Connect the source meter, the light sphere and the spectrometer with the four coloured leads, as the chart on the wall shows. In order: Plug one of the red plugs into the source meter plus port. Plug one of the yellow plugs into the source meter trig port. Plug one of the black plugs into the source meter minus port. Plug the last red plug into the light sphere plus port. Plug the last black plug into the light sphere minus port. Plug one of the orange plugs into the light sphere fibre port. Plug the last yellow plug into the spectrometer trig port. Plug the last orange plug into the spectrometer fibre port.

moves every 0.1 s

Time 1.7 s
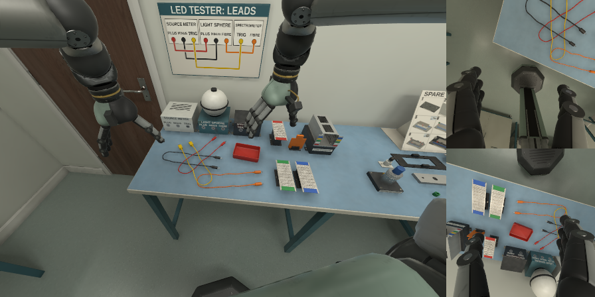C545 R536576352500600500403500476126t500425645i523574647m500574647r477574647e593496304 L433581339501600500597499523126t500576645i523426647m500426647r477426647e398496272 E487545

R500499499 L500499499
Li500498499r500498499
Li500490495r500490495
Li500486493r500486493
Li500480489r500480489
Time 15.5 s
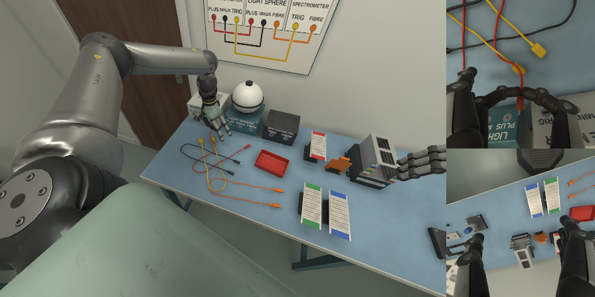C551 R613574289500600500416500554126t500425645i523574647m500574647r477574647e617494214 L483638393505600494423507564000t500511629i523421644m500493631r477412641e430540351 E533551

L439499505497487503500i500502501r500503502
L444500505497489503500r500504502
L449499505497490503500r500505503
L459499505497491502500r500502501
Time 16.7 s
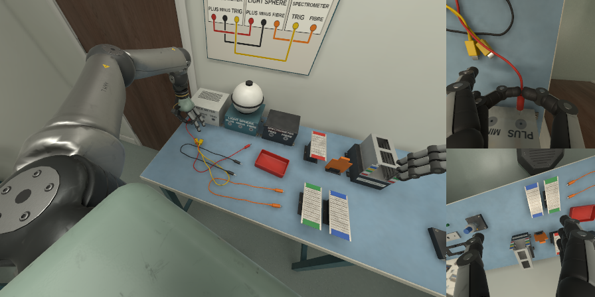C551 R613574289500600500416500554126t500425645i523574647m500574647r477574647e617494214 L453643408502599486408507538000t500511629i523422645m500493631r477420644e430546351 E533551

L501498500
L500499499
hold
hold
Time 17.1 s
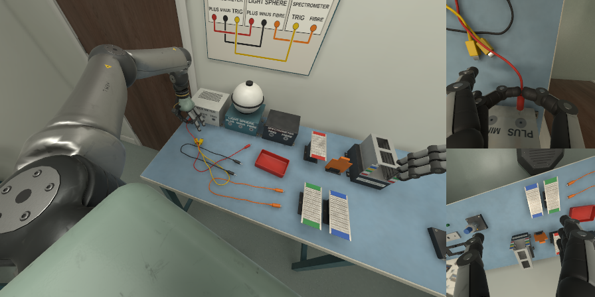C551 R613574289500600501416500554126t500425645i523574647m500574647r477574647e617494214 L453643409502599487408507538000t500511629i523422645m500493631r477422645e431546351 E533551

hold
hold
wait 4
L501498498
hold
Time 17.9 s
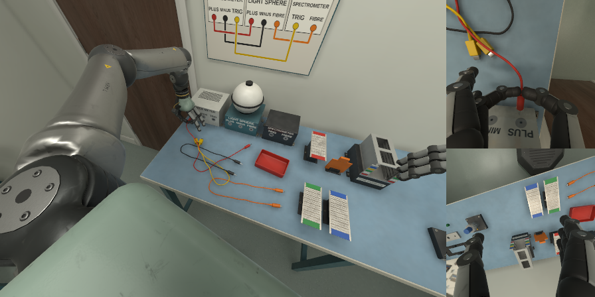C551 R613574289500600500416500554126t500425645i523574647m500574647r477574647e617494214 L453643409502599487408507538000t500511629i523422645m500493631r477422645e431546351 E533551

hold
hold
hold
L500499502
L500499506
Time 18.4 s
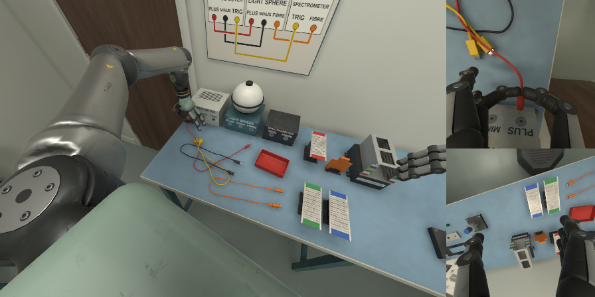C551 R613574289500600500416500554126t500425645i523574647m500574647r477574647e617494214 L454642410502599487408507538000t500511629i523422645m500493631r477422645e432546351 E533551

L501499507
L502500507500500500500
L503501507
L502502506
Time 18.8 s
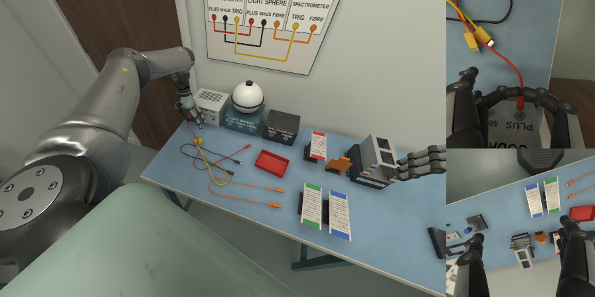C551 R613574289500600500416500554126t500425645i523574647m500574647r477574647e617494214 L454643413502599486408507538000t500511629i523422645m500493631r477422645e439548353 E533551

L502502503e516505502
L501501501e511503501
L501500500e510504501
L501500500e510504501
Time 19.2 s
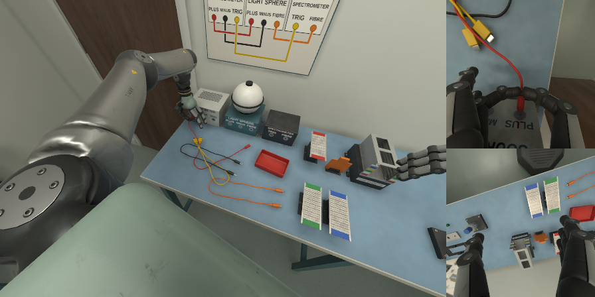C551 R613574289500600500416500554126t500425645i523574647m500574647r477574647e617494214 L455644415502599486408507538000t500511629i523422645m500494631r477422645e443549353 E533551

hold
L501498500
L501497501
L502496502
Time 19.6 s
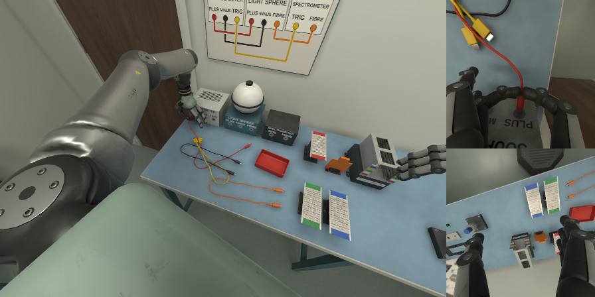C551 R613574289500600501416500554126t500425645i523574647m500574647r477574647e617494214 L455644416502599486408507538000t500511629i523422645m500494631r477422645e445550354 E533551

hold
hold
hold
hold
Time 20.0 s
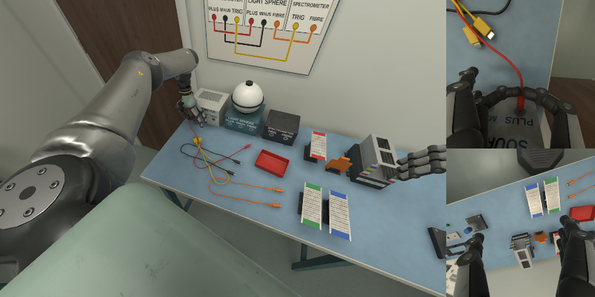C551 R613574289500600500416500554126t500425645i523574647m500574647r477574647e617494214 L455644416502599486408507538000t500511629i523422645m500494631r477422645e446550354 E533551

hold
hold
hold
L501499498502500499500
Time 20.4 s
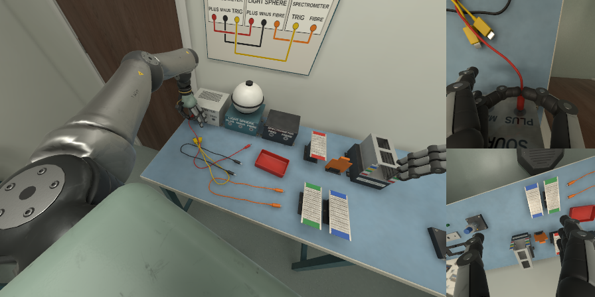C551 R613574289500600500416500554126t500425645i523574647m500574647r477574647e617494214 L455644416502599486408507538000t500511629i523422645m500494631r477422645e446550354 E533551

L502497498504500498500
L502495500505500498500
L502496502504500498500
L503497504504500498500
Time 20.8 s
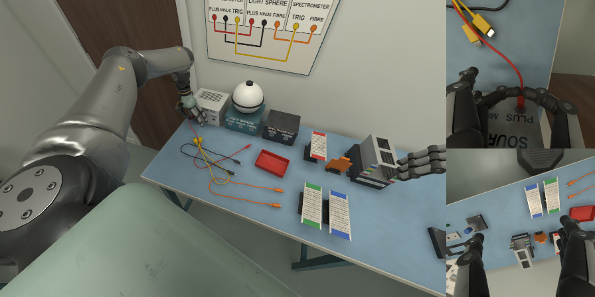C551 R613574289500600501416500554126t500425645i523574647m500574647r477574647e617494214 L456643417504600492408507538000t500511629i523422645m500493631r477422645e438547353 E533551

L504497506
L505497507503501499500
L505497507503501499500
L505497506
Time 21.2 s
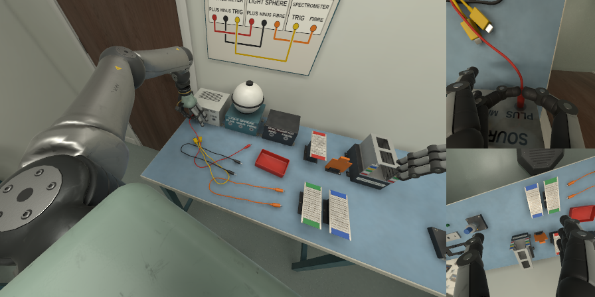C551 R613574289500600501416500554126t500425645i523574647m500574647r477574647e617495215 L456643418505600495408507539000t500511630i523422645m500493631r477422645e436547353 E533551

hold
hold
hold
L503497501t500496497m500507496
L502497499t500499500m500501500
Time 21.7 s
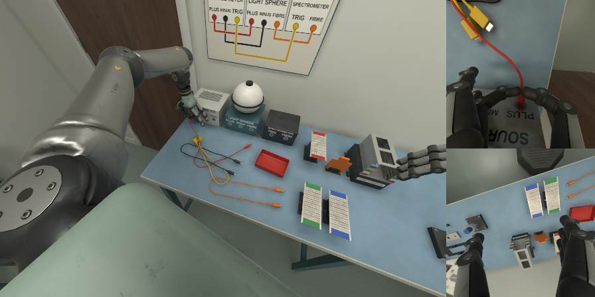C551 R613574289500600500416500554126t500425645i523574647m500574647r477574647e617494215 L456643418505600495408506539000t500512630i523422645m500493631r477422645e436547353 E533551

Lt500501500m500499500
L501497499
L500495496t500501500m500498500
L498492491500501499500t500502499m500498500
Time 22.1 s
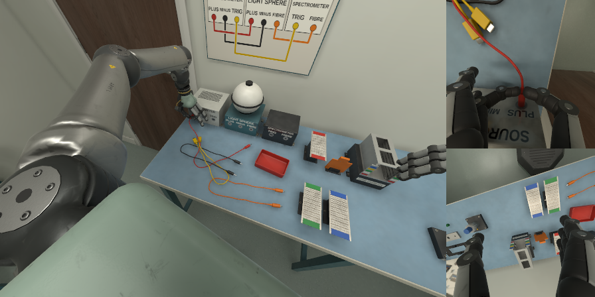C551 R613574289500600500416500554126t500425645i523574647m500574647r477574647e617494214 L456642417506600496408507539003t500513630i523422645m500492632r477422645e433546351 E533551

L495487481500504499500t500505499i500498499m500494500r500498499
L493484474501508500500t500508499i500487493m500491499r500488493
L498484471501513500500t500510500i500484491m500489499r500483491
L505489470500517499500t500506500i500484490r500484490
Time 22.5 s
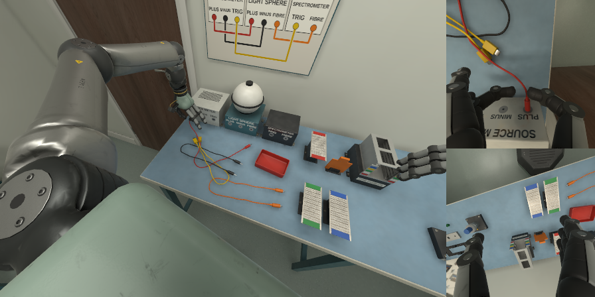C551 R613574289500600501416500554126t500425645i523574647m500574647r477574647e618494214 L455636407506600496415507553020t500521629i523410639m500483631r477408638e420542347 E533551

L517494467500522499500t500503500i500487491r500487491
L527497462501526499500i500490492r500495496
L533498457501529499500r500495496
L535498453500532499500r500496496
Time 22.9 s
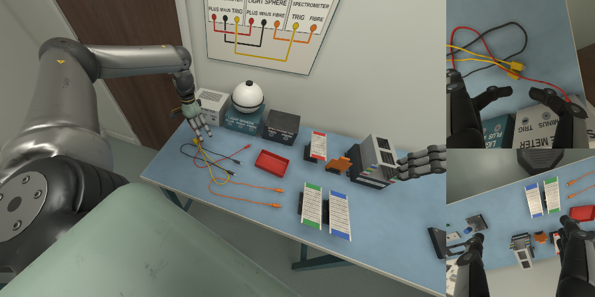C551 R613574289500600500416500554126t500425645i523574647m500574647r477574647e617494214 L465635392505600496438507578025t500522629i523400632m500480631r477401633e413540344 E533551

L537499451500533498500r500496496
L537499452500533498500t500499500i500497498e507494503
L537499453500533498500
L537498453499532498500i500496496
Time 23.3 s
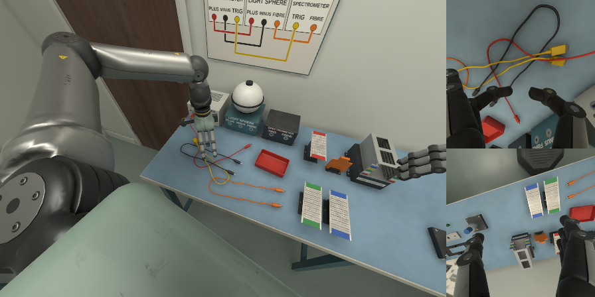C551 R613574289500600500416500554126t500425645i523574647m500574647r477574647e617494214 L483635369505600494491507599024t500522629i523400631m500480631r477401633e416538345 E533551

L536499453499532498500
L534499456499530498500
L530500462499526498500e527493508
L525501467499523498500e525494507
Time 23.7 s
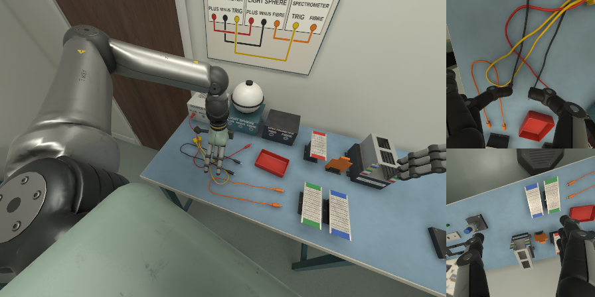C551 R613574289500600500416500554126t500425645i523574647m500574647r477574647e617494214 L497635351504600491533507594024t500521629i523397629m500480631r477401633e425536349 E533551

L518504475499519499500
L513509482499515499500
L507516490499510499500
L503519495500506499500
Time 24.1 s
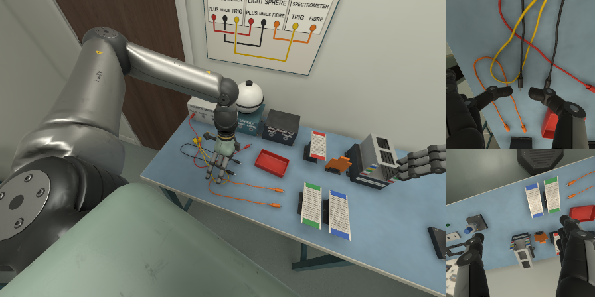C551 R613574289500600500416500554126t500425645i523574647m500574647r477574647e617494214 L503641345503599489552508585024t500521629i523397629m500480631r477401633e433537351 E533551

L500516498
L500509499500501500500
L500504499
hold
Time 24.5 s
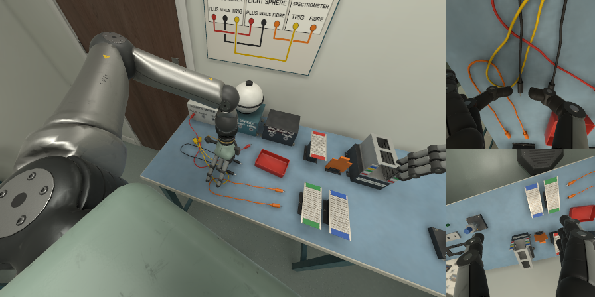C551 R613574289500600500416500554126t500425645i523574647m500574647r477574647e617494214 L503645344502599489554508584024t500521629i523397629m500480631r477401633e435540352 E533551

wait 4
L499499500
hold
hold
hold
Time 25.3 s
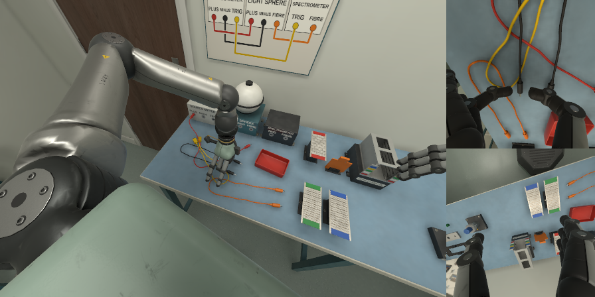C551 R613574289500600500416500554126t500425645i523574647m500574647r477574647e617494214 L503644345503599489554508584024t500521629i523397629m500480631r477401633e434540352 E533551

L500495499
L499490499500499500500
L498485501500497500500
L497482502500493500500
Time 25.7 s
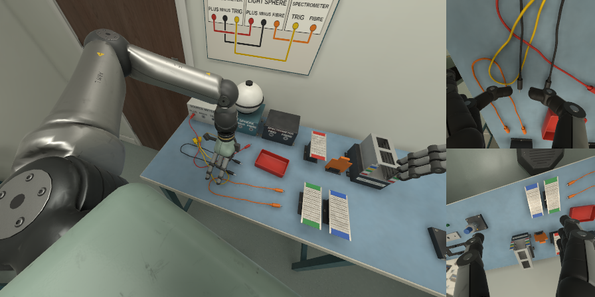C551 R613574289500600500416500554126t500425645i523574647m500574647r477574647e617494214 L502641345503599489552508585024t500521629i523397629m500480631r477401633e433538351 E533551

L494484505500487500500
L490488509500481500500
L486494514500474500500e481499495
L482497520501468500500
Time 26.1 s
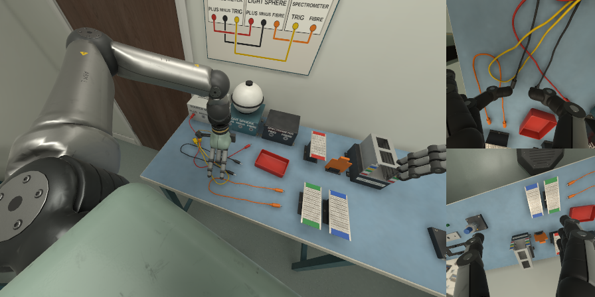C551 R613574289500600500416500554126t500425645i523574647m500574647r477574647e617494214 L497636351506599491520508598024t500521629i523397629m500480631r477401633e426537349 E533551

L479499522501465500500
L478499523500464500500
L478499523500464500500
L478499524500464501500
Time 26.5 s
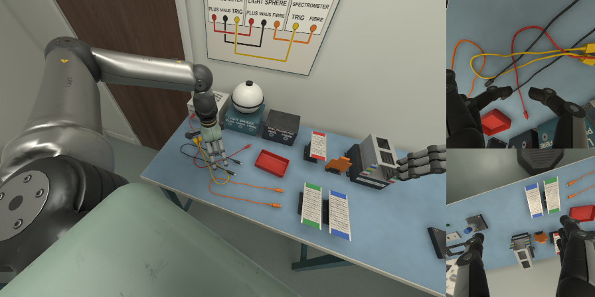C551 R613574289500600500416500554126t500425645i523574647m500574647r477574647e617494214 L488636361510599496465508594024t500521629i523397629m500480631r477401633e415540345 E533551

L479500524500464501500e487502494
L479499523501464501500e488501494
L479499523501464501500e490503495
L480499523501464500500e490504495
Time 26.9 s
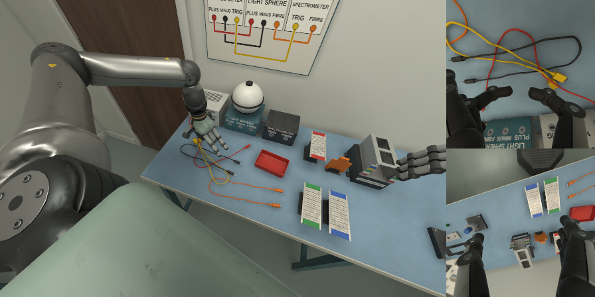C551 R613574289500600500416500554126t500425645i523574647m500574647r477574647e617495214 L480636371510600501426507567024t500521629i523397629m500480631r477401633e409542342 E533551

L481500521501468500500e493503496
L483500518500472500500e497503498
L486500515500476500500e498502499
L489503512500480501500
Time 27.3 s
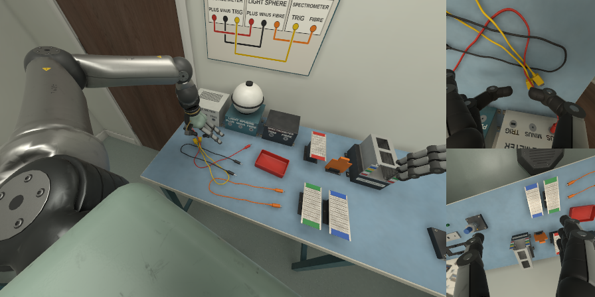C551 R613574289500600500416500554126t500425645i523574647m500574647r477574647e617495214 L472636380509599505404507528024t500521629i523397629m500480631r477401633e406543340 E533551

L491508509500488501500
L494512507501494500500
L496511503501497500500
L498507500
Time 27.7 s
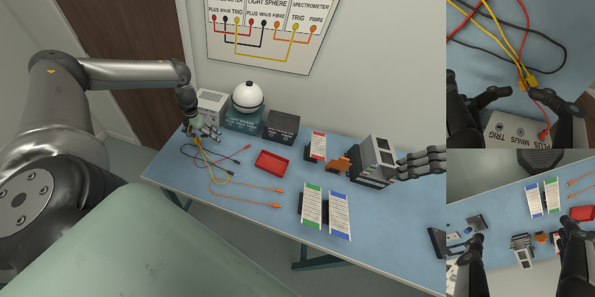C551 R613574289500600500416500554126t500425645i523574647m500574647r477574647e617495214 L469642384508600506401507515024t500521629i523397629m500480631r477401633e406545341 E533551

L500503499
hold
hold
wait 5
L499499499500501500500t500504500m500497500
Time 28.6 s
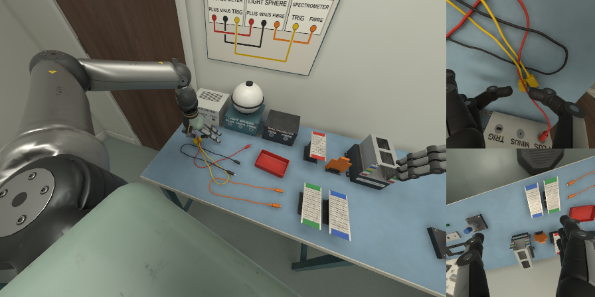C551 R613574289500600500416500554126t500425645i523574647m500574647r477574647e617495214 L469642384508600506401507516024t500521629i523397629m500480631r477401633e406545341 E533551

L497499501500502500500t500507500m500493500
L496500502500506500500t500510500m500490500
L496500501500511500500t500510501m500491500
L497500501499517500500t500507501
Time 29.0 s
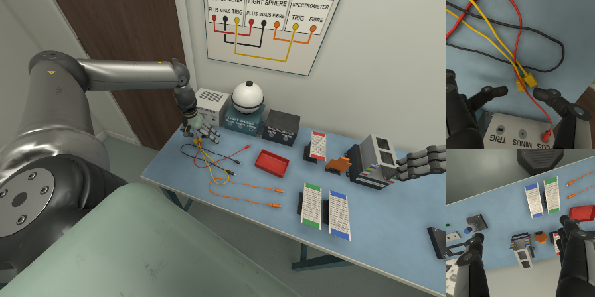C551 R613574289500600500416500554126t500425645i523574647m500574647r477574647e617495214 L468643384508600505403507525041t500530629i523397629m500471631r477401633e406545340 E533551

L497500501499521500500
L497500501499525500500t500502500
L496501501500527500500e507495503
L496501501500527500500t500500499e506495503
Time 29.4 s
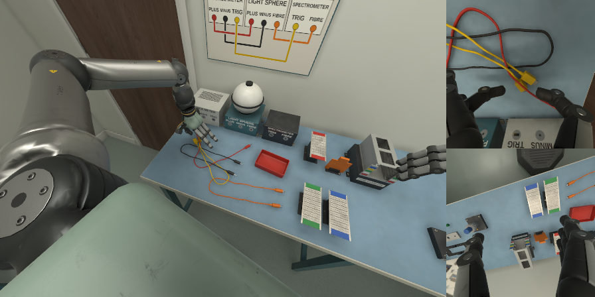C551 R613574289500600500416500554126t500425645i523574647m500574647r477574647e617495214 L466643385509600501419507558047t500534629i523397629m500469631r477401633e407544341 E533551

L497500502499527500500
L497501501499527501500
L497502501500527501500
L497502501500527501500
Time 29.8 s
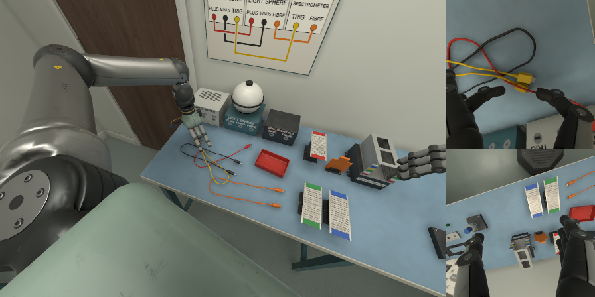C551 R613574289500600500416500554126t500425645i523574647m500574647r477574647e617494214 L465643386508600497445507583047t500533629i523397629m500468631r477401633e409543343 E533551

L498502501500525500500
L498501501500521500500
L498501500500518501500
L499501500500514501500
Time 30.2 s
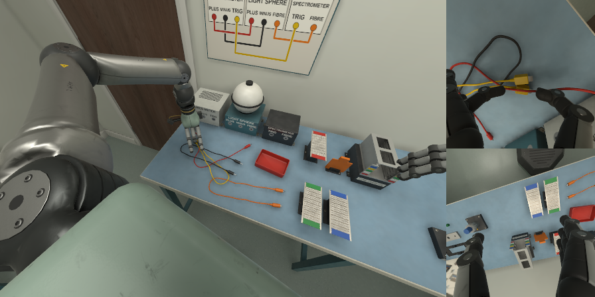C551 R613574289500600500416500554126t500425645i523574647m500574647r477574647e617494214 L464645387505600494480507598047t500533629i523397629m500468631r477401633e412543344 E533551

L499501500500511500500
L498501500500506500500
L497502500500503500500
L498501500
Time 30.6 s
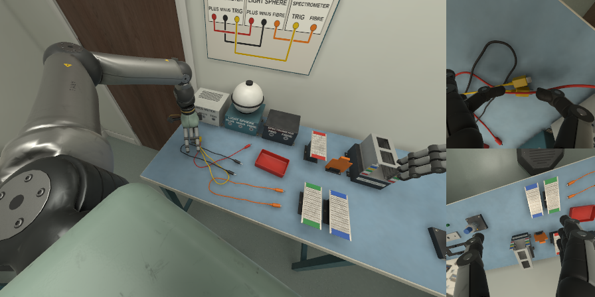C551 R613574289500600500416500554126t500425645i523574647m500574647r477574647e617494214 L463646388504600493491507599047t500533629i523397629m500468631r477401633e413543344 E533551

hold
hold
hold
L500501499
L500505499
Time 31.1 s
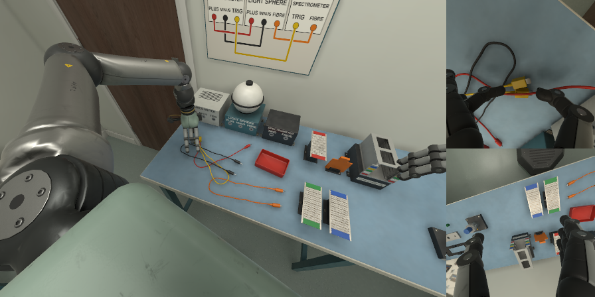C551 R613574289500600500416500554126t500425645i523574647m500574647r477574647e617494214 L463647388504600493492507599047t500533629i523397629m500468631r477401633e413543345 E533551

L500509499501499500500
L500511499
L500511498
L500509498
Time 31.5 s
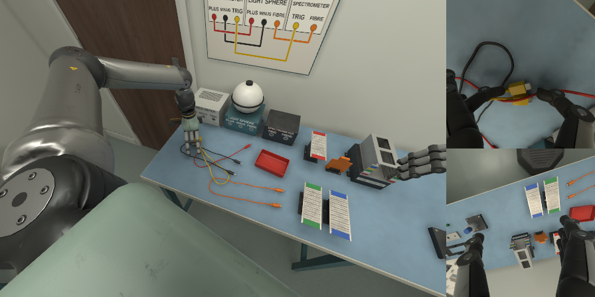C551 R613574289500600500416500554126t500425645i523574647m500574647r477574647e617494214 L463652388504600494491506599048t500534629i523397629m500468631r477401633e414545345 E533551

L500507498
L500504498
Lt500498501
Lt500497501
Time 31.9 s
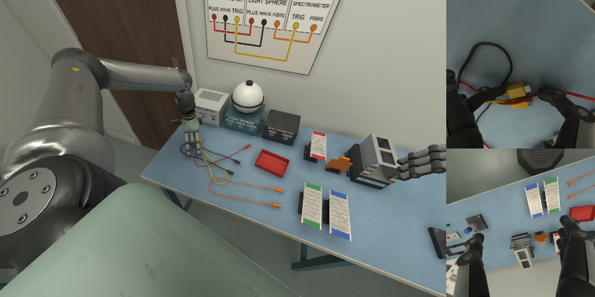C551 R613574289500600500416500554126t500425645i523574647m500574647r477574647e617494214 L463653388504600494491506599049t500535629i523397629m500468631r477401633e414546345 E533551

hold
Lt500496500
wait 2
L501500497t500499501m500504500
L501500496m500505500
Lt500500501m500505500
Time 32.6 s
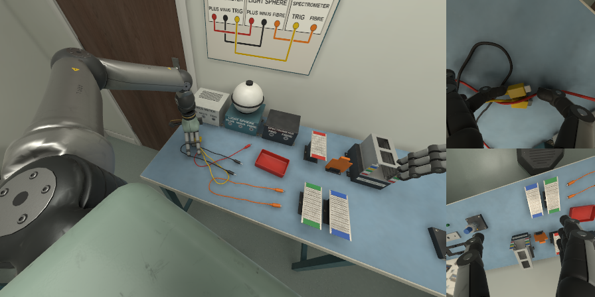C551 R613574289500600500416500554126t500425645i523574647m500574647r477574647e617494214 L463653388504600495490506599047t500535630i523397629m500471631r477401633e414546345 E533551

L501500497t500499500m500505500
Lm500505500
Lm500505500
Lm500505500
